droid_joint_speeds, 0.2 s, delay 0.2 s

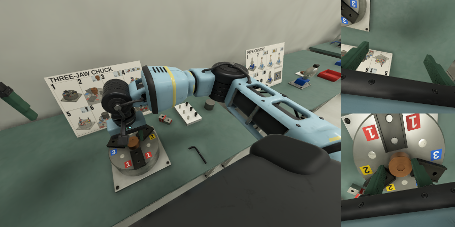R joints 116 16 -90 99 -91 88 -98, 459 -8 120, 0 4 -100, -1 100 4, 51. L joints 137 44 -87 93 106 -106 51, 513 251 304, -1 0 -100, 0 100 0, 110. Torso joints 402. Base. Head -26 46. Camera 187 -37 508, 63 -30 -72, -44 -90 0

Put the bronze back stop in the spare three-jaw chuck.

[0.07, 0.27, 0.08, 0.13, 0.09, 0.08, -0.14, 0.48, 0.00, -0.01, 0.00, 0.00, 0.00, 0.00, 0.02, 0.00, 0.001, 0.000, 0.001, 0.00, 0.00, 0.00]
